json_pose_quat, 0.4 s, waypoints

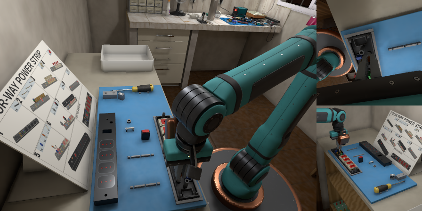R 475 204 59, 0 0 -100, 99 11 0, 7. Camera 601 490 514, -12 -78 -61, -99 9 9
{"arm": {"position": [0.475, 0.204, 0.059], "rotation": [0.002, -0.666, -0.746, 0.000], "gripper": 0.007}}

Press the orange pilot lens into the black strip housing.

{"arm": {"position": [0.475, 0.204, 0.049], "rotation": [0.003, -0.666, -0.746, -0.001], "gripper": 0.000}}
